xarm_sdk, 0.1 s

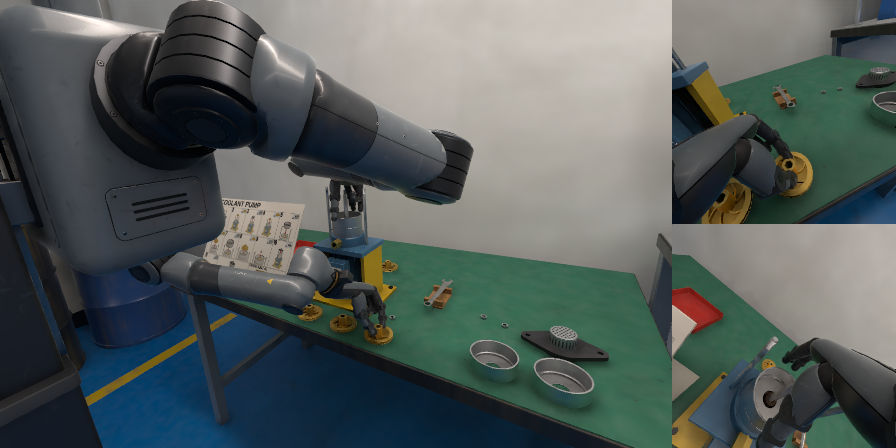R 575 16 253, 0 -1 -100, 100 7 0, 96, tips 17 -12 122, 29 104 124, 6 105 125, -13 40 67. L 440 -150 27, 1 -41 -91, -100 -2 0, 6, tips 18 -31 124, 25 -60 124, 6 -45 64, -14 -43 57. Base. Camera -95 -498 456, 74 61 -27, 62 -78 -8
right.set_servo_cartesian([575.3, 15.7, 252.9, -180.0, 0.7, 94.1])
right.set_gripper_position(850)
right.move_thumb(16.8, -11.6, 122.3)
right.move_index(28.9, 104.3, 123.9)
right.move_middle(5.6, 104.7, 124.7)
right.move_ring(-13.1, 40.1, 66.6)
left.set_servo_cartesian([439.6, -150.3, 27.3, -179.7, -24.1, -88.7])
left.set_gripper_position(50)
left.move_thumb(17.8, -30.6, 123.7)
left.move_index(24.7, -60.4, 124.3)
left.move_middle(5.6, -45.0, 63.8)
left.move_ring(-13.5, -42.5, 56.9)
base.move(0.0, 0.0, 0.0)

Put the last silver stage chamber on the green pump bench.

right.set_servo_cartesian([575.4, 15.9, 239.9, -180.0, 0.6, 94.1])
right.set_gripper_position(845)
right.move_thumb(16.9, -12.6, 122.5)
right.move_index(28.9, 104.5, 124.6)
right.move_middle(5.6, 104.9, 124.7)
right.move_ring(-13.2, 40.1, 66.7)
left.set_servo_cartesian([439.2, -149.6, 24.3, -179.8, -23.8, -88.6])
left.set_gripper_position(0)
left.move_thumb(20.4, -43.0, 120.5)
left.move_index(23.7, -48.1, 120.5)
left.move_ring(-13.4, -42.6, 56.9)
base.move(0.1, 0.0, 0.0)
